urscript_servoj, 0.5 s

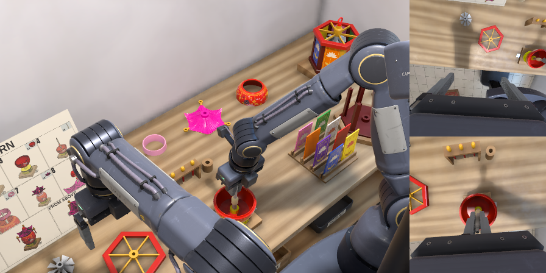R joints -39 35 -7 112 -30 39 59, 405 -20 141, 18 -1 -98, -4 -100 0, 9. L joints -17 1 -20 95 -20 84 -1, 377 322 341, 0 0 -100, 0 -100 0, 110. Torso joints 530. Base. Camera -161 541 1160, 53 -44 -72, -64 -77 -1
servoj([-0.6774, 0.6189, -0.1243, 1.9573, -0.5315, 0.6807, 1.0211]) # right
rq_move(234) # right
servoj([-0.3008, 0.0171, -0.3532, 1.6536, -0.3466, 1.4604, -0.0155]) # left
rq_move(0) # left
set_torso([0.530])
set_base([0.000, 0.000, 0.0000])

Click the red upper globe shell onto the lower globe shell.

servoj([-0.6763, 0.5990, -0.1161, 1.9492, -0.5202, 0.7089, 1.0079]) # right
rq_move(185) # right
set_base([0.000, 0.000, 0.0003])
